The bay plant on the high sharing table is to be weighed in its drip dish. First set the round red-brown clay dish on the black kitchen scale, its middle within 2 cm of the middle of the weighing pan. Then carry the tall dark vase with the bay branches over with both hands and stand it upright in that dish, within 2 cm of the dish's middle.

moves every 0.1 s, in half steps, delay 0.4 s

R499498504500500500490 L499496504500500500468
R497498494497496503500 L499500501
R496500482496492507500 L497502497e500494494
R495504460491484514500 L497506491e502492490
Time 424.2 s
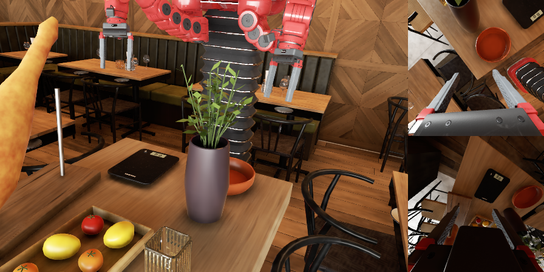C522 R427553517503595468600495494080e456505573 L558561477485596478449512585080e580512537

R494506445490478521500 L496508487e502490487
R498506432487472527500 L495510483497500500500
R498504426485468531500 L493510479
R503504428484466532500 L493512476
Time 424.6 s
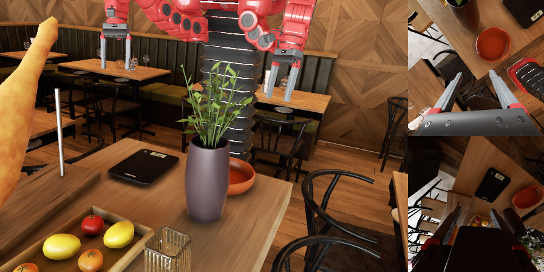C522 R427553515502594467600497497070e457505573 L558561477485596478449511585058e580512537

R505502431484464532500 L493516476499498501500
R509498435485464534500 L492520472499498504500
R512494441488464534500 L491522467497496506500
R516490445488464534500 L489524466497496508500
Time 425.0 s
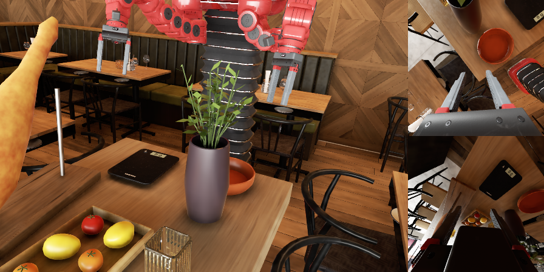C522 R427554504494592461599512512070e458508569 L557563473485596477449512585048e580511535

R519488454490462532500 L489526466498494510500
R520486461491462534500 L491526467498494513500
R522482465494462534500 L489524469498492513500
R523480469494464534500 L491522473497492514500
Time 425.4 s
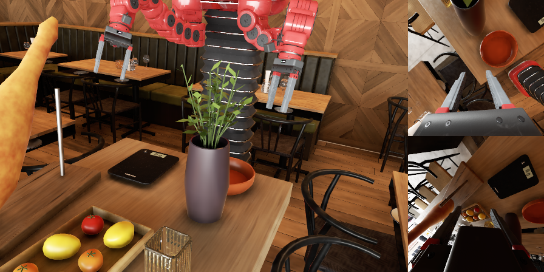C522 R428554492485586452588533532070e461514565 L555568467482596477447510584048e579512530

R523480475495464532500 L492520477498490513500
R526480478495464532500 L493520482500490514500
R524478479495464532500 L493518484500490514500
R526478481497464534500 L495520489500490514500
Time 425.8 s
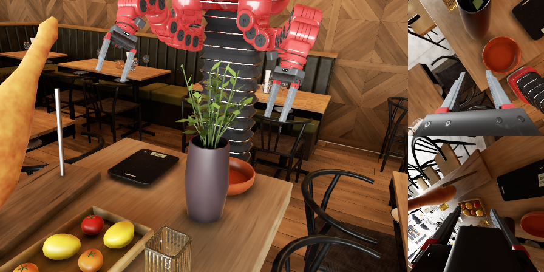C522 R431552486481582446574548547070e463518564 L554572462477594477444507582048e579514527

R527480482497464534500 L493520493500492514500
R527478482497464534500 L494522497501492516500e516514496
R530476482495464532500 L494522500500492517500
R531478484495464532500 L496522501500492517500
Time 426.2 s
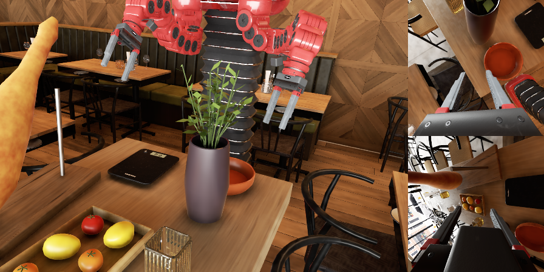C522 R436549481477576439549563560070e465523563 L553576458470592475438501579048e581518525

R530480485495464532500 L496520501498492516500
R531480486495464532500 L496522501498492516500
R531482486494464534500 L497522503498492516500
R531482489494464534500 L499524504498492516500
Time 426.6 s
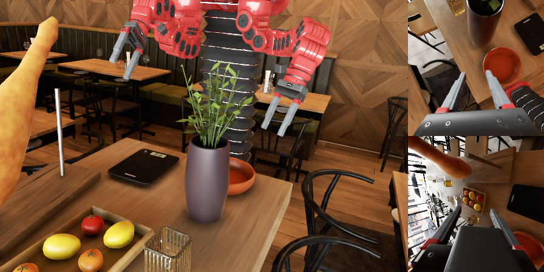C522 R441545478476570433523571566070e467526563 L552581457463589474435495576048e583522525

R531482489494464534500 L497526506498492516500
R533480491494464534500 L497526506498492516500
R536480491494464534500 L496524507497490514500
R535482493494464534500 L497528508497490514500
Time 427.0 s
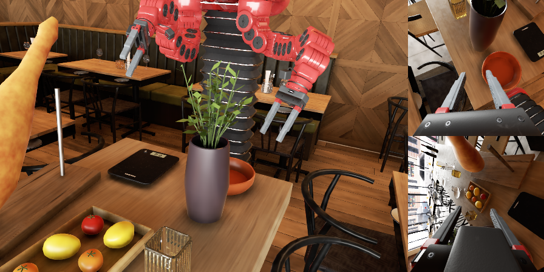C522 R447543475478564426495575566070e468530564 L552585457456585472432489573048e586529526

R534484495492464532500 L497528508497490514500
R535484496492464532500 L494532511498490513500e497548520
R537482498491464534500 L493534513497488511500e493550524
R538480499491464534500 L491532514496488513500
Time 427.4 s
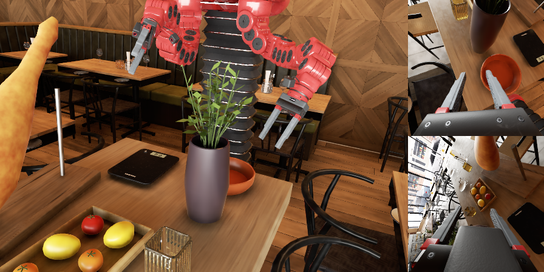C522 R453540473482557420467573560070e468533565 L552589457451581469430484569048e587537529

R537484501491466534500 L494536517496488513500
R538488502492466532500 L494536517494488511500
R540488503491466534500 L493540518496486510500
R540486503491464534500 L491536517496486507500
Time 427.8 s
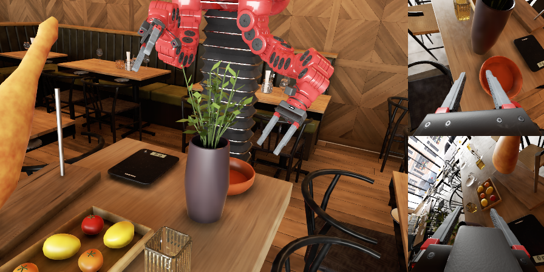C522 R458538472487552415446568550070e467536566 L551595458448578465427480566048e586544531

R540484506488464534500 L488536520496488507500
R539484509488464534500 L490532518496488507500
R541486511488466534500 L490532518496490507500
R542490512488466534500 L493526515496490504500
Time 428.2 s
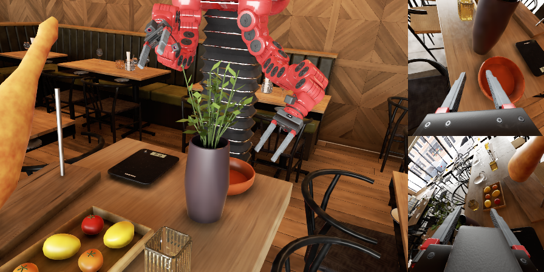C522 R465536472496546411423555532070e466540568 L550602461445573459424477560048e581557539

R544492513490466532500 L491528517497492503500
R545494515488466534500 L493524515497492503500
R544492516488466534500 L493522518497492503500
R542492518488466534500 L493520515497492503500
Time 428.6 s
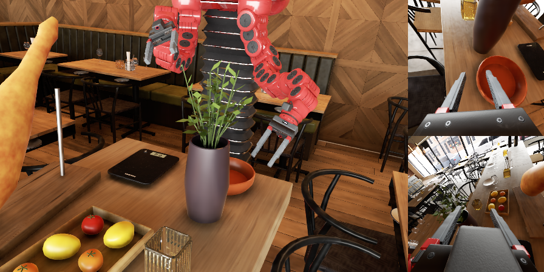C522 R471534472504540409410542515070e465542569 L549607463445570454421475556048e575564542

R541490519487468532500 L493518515
R538490519487470529500 L496516513497494500500
R534492517488474525500 L496512513
R527494516491480520500 L496510513499496501500
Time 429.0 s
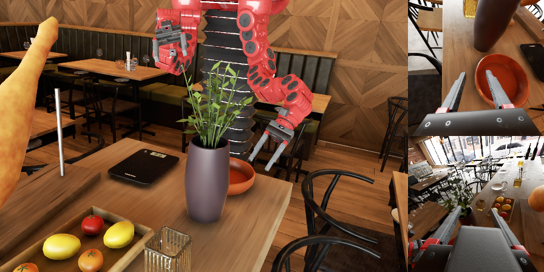C522 R479533474514536408403524494070e464545571 L548611465446568451419475553048e569569546

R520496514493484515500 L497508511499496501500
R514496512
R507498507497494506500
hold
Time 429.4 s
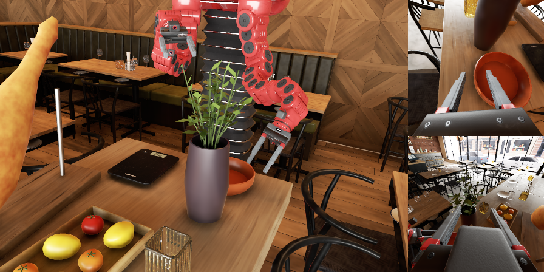C522 R485532477523533409403506477070e463546572 L547614467448567448418475551048e565573549

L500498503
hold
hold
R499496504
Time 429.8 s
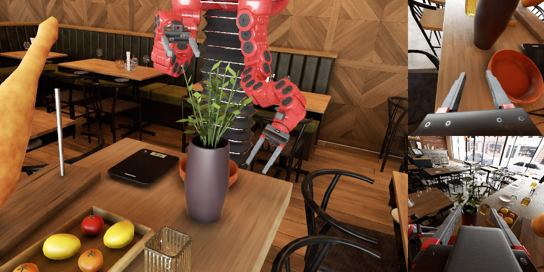C522 R487532478527532409404500472070e462547572 L547615468448567447417475550048e563574550

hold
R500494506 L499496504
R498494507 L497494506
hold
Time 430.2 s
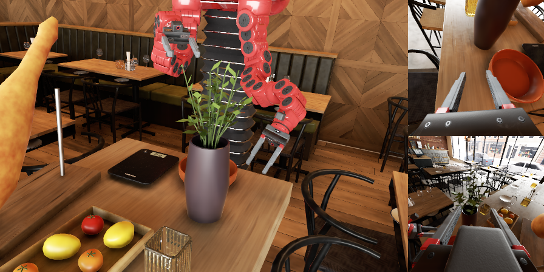C522 R487532478527532409404500472070e462547572 L547615468448567447417475550048e563575550

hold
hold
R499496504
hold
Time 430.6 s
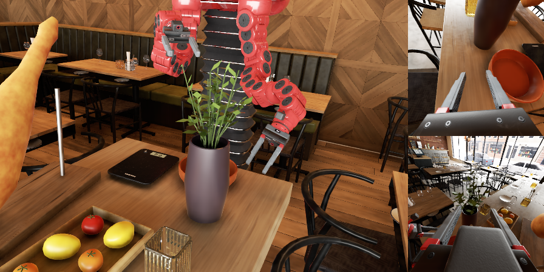C522 R487532478527533409404500472070e462547572 L547615468448567447417475550048e563574550

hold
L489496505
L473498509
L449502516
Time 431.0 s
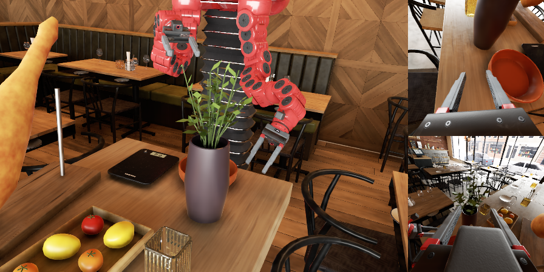C522 R487532478527533409404500472070e462547572 L547615468448567447417475550048e562574550

L429506522
L421518519
L422532509
L438546496
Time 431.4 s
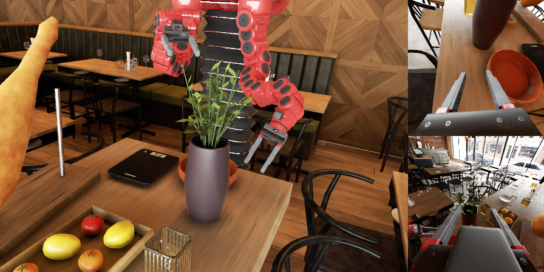C522 R487532478527533409404500472070e462547572 L544615469448567447417475550048e561575551

L458552488
L475548485
L485540487
L492524491
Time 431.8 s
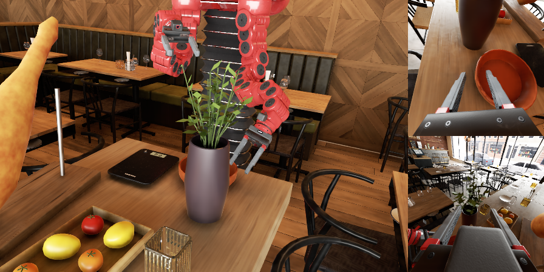C522 R487532479527532409404500472070e462547572 L531620471448567447417475550048e549577554

hold
L500502500
hold
hold
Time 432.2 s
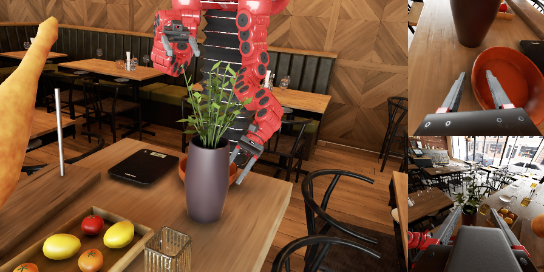C522 R487532478527533409404500472070e462547572 L527628468448567447417475550048e550580553

L500498503500500500460
L500498503500500500460
L500496503500500500460
L499496501500500500460
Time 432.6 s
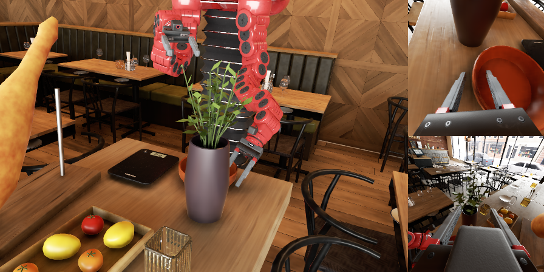C522 R487532479527532409404500472070e462547572 L527629468448567447417475550048e550580553

hold
hold
hold
hold
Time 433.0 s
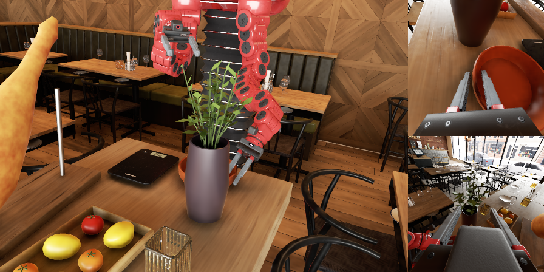C522 R487532478527533409404500472070e462547572 L527629468448567447417475550020e551581553

L494478503
L489456503
L473426504
L457410505499500501500
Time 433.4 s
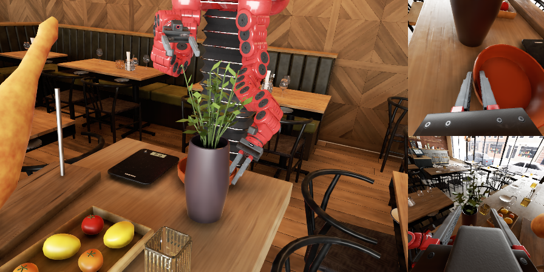C522 R487532478527532409404500472070e462547572 L527629468448567447417475550017e551580553

L425416506500506503500e453466492
L399436508500510503500e455478491
L375460509501514504500
L368474511500514503500
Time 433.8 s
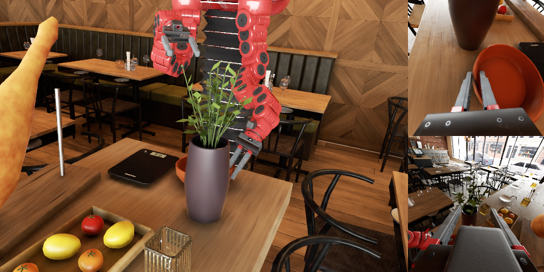C522 R487532478527533409404500472070e462547572 L525622468449568447417476550018e548578553

L363484513501516504500
Re499500499 L363488516501516504500e461494488
L363492516500516506500
L370494512500516506500
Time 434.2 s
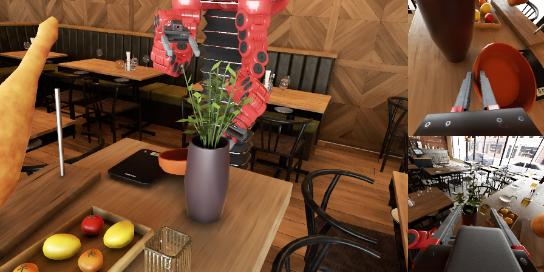C522 R487532478527533409404500472070e462547572 L509613469447568449419477554018e539573553

L380510514501516504500
L398522513501514504500
L428538514
L455544511
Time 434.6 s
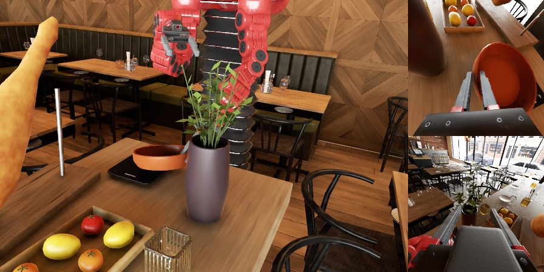C522 R487532478527532409404500472070e462547573 L487613470443568454424477560018e530572552

L479540507
L490534507
L497520506
hold
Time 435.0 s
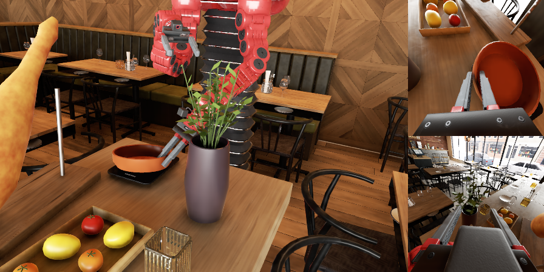C522 R487532478527532409404500472070e462547573 L470618471440568458428477565017e527571548

L498506507500502503500
L500504506
hold
hold
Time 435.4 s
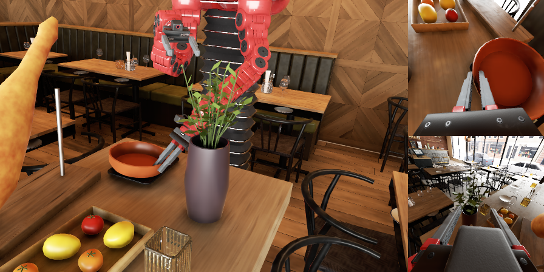C522 R487531479527532409404500472070e462547572 L468623472439568458428476565014e529572547

L501494510500502497500
L504488513502500490500
L507488516503500486500
L508492514504498485500
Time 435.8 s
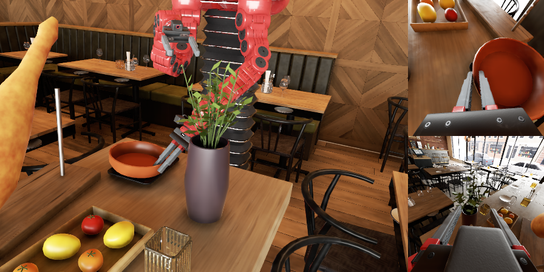C522 R487532479527532409404500472070e462547572 L468623472439568459429476566014e529572546

L508502514504498487500
L508506511502498490500
L504506507
hold
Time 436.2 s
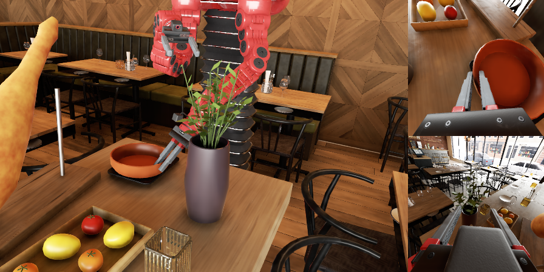C522 R487532478527533409404500472070e462547572 L469623473443572460427480566015e527572548

hold
hold
L500494503500500500500
hold
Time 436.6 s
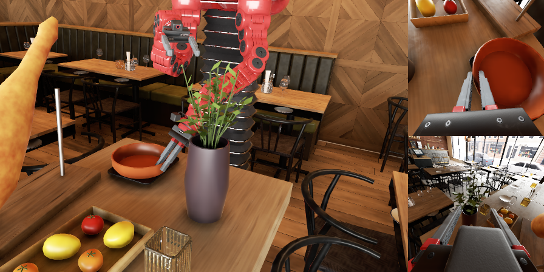C522 R487531479527532409404500472070e462547572 L470624474447575460426483565014e524571549

hold
hold
L501494504
hold
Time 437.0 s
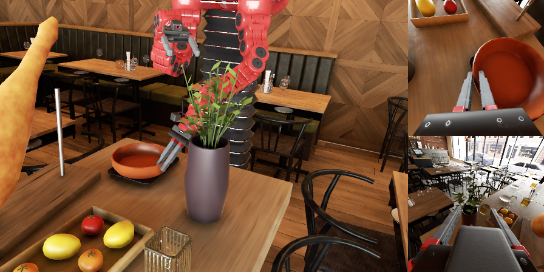C522 R487532479527532409404500472070e462547572 L470624474447575460426483565014e524571549

hold
hold
L500498503500500500531
hold
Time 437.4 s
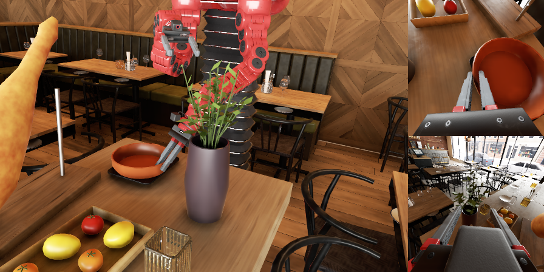C522 R487532478527532409404500472070e462547572 L470623474448575460426483565014e524571549

hold
hold
hold
hold
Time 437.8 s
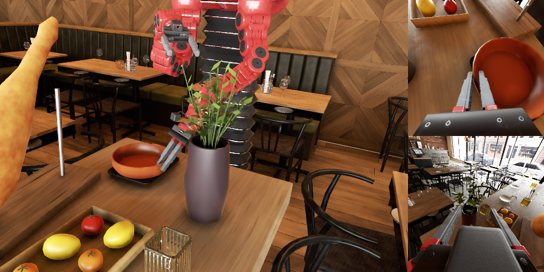C522 R487532479527532409404500472070e462547573 L470623474448575460426483565018e524571549

L501492504
L504478507
L513456510
L528430509493502498500
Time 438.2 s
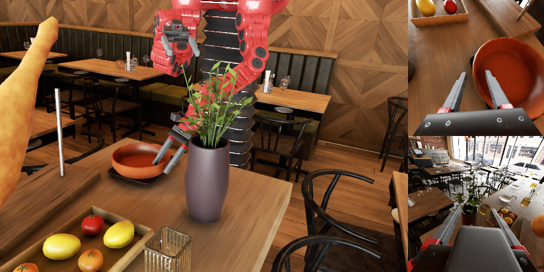C522 R487532479527532409404500472070e462547572 L470624474448575460426483565045e524571549

L547410502485502496500
L562416490475504491500
L572434477465504487500
L584454469458504482500
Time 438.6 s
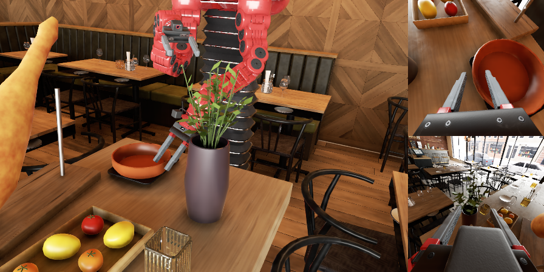C522 R487532478527533409404500472070e462547572 L472618475447575459426484565045e522570551

L590462466455504480500
L590464469455504480500
L585464473456504478500
L585460473455504477500
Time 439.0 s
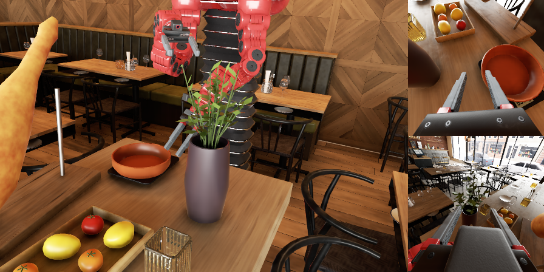C522 R487531479527532409404500472070e462547572 L482607473450571450427496568045e520569556

L580458476455506477500
L578454477455506477500
L575454477457506475500
L575450477457506475500
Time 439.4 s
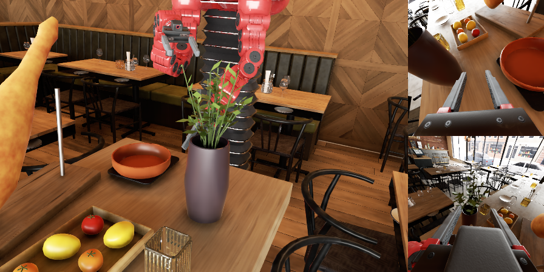C522 R487532479527532409404500472070e462547572 L496602468455561435430521568045e522572560

L577448479457506475500
L578446480458508474500
L582442481458508474500
L585432482459508475500
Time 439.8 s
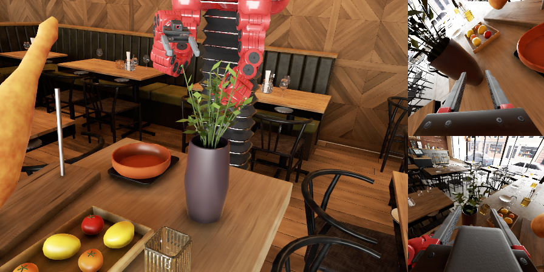C522 R487532479527532409404500472070e462547572 L509595464460549423437546562045e526577563

L588426484459508475500
L585416487459510475500
L579412487461512474500
L571406487462514473500
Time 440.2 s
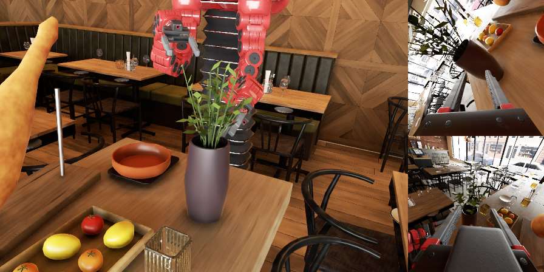C522 R487532479527532409404500472070e462547572 L523585459462534414449571550045e537582563

L560404481464514471500
L547400477464516471500
L534398472465518470500
L525394468467518468500
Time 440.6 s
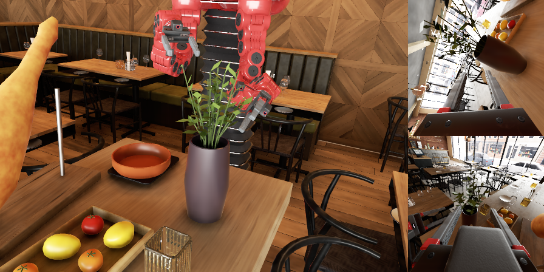C522 R487532479527532409404500472070e462547572 L535573457461521410462585537045e546583560

L516390462467520468500
L508390462471520470500
L501392463472520471500
L495404469476518476500
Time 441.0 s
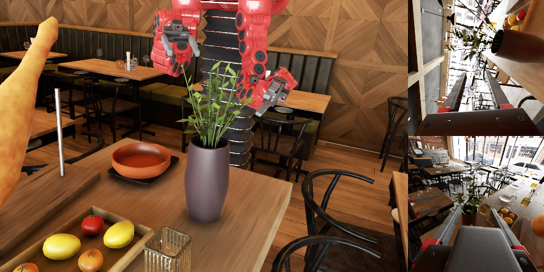C522 R487532478527532409404500472070e462547572 L543557452455510411480596521045e559580554

L493416476479514478500
L492432483483512483500
L495448489489508486500
L494468494
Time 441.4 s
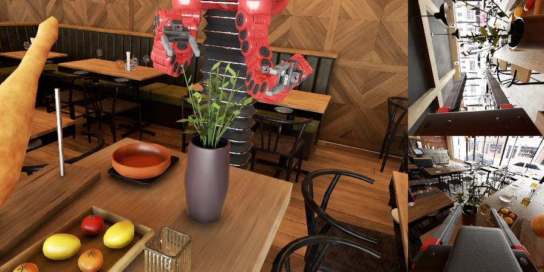C522 R487532478527532409404500472070e462547572 L544540445447503416498600505045e570569543

hold
hold
hold
hold
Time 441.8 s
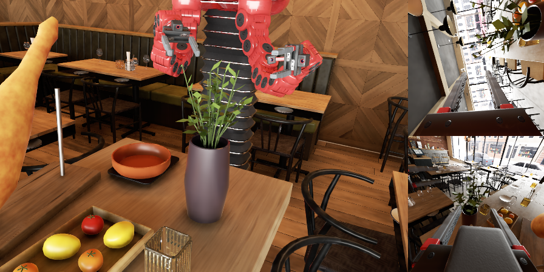C522 R487532478527532409404500472070e462547572 L544529442441501419508600496045e576560536

R499498504
R499504504e499508499 L499502504e501506496
R499514504e499518499 L499514504e501518496
R499528504e500532497 L499528504e500532497
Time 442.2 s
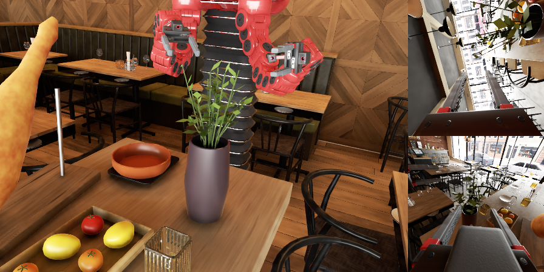C522 R487532478527532409404500472070e462547572 L543529441441502419509600496045e576558536

R500542503e500546497 L497542503e499546499
R500554503e500558497 L500554503e499556499
R500566503e500568500 L500564503e500564500
R497570503e499570501 L499568504e499568501
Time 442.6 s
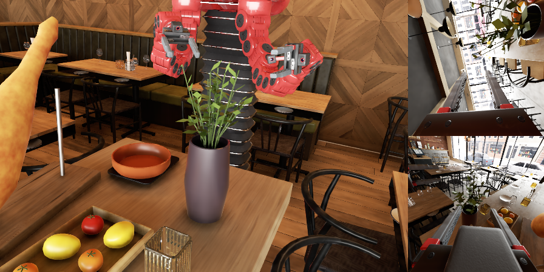C522 R487533479527532409404500472070e462548573 L543530442441502419509600496045e577559536

R497568503e499568501 L499566504e499566501
R499560504e500564500 L497560503e499562499
R500560503e500562500 L499558504e501562499
R500558503e501560499 L499558504e501560499
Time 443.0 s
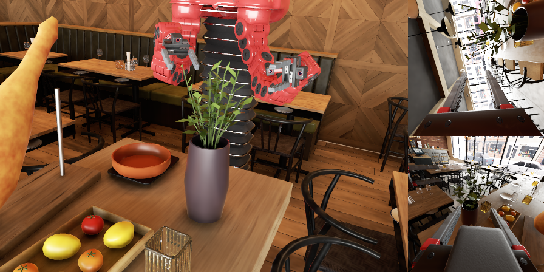C522 R487545479527533409404500472070e462560573 L543542441441502419509600496045e576571536

R500554503e500556500 L499552504e499556499
R499550504e500556497 L500550503e499554499
R499552504e500558497 L500554503e500556497
R499556504e500560497 L499556504e500560497
